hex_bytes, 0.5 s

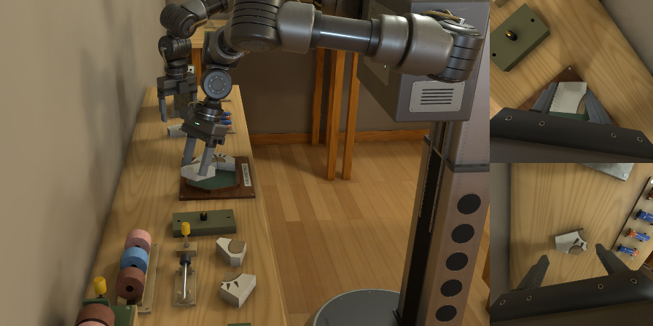R -199 578 1536, 0 100 0, 83 0 56, 89. L -121 577 1176, -26 94 -23, -67 0 74, 54. Camera 646, 0 43 90, 100 0 0

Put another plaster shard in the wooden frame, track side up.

8008008008008008003026ED7587A699D7FB3AB977
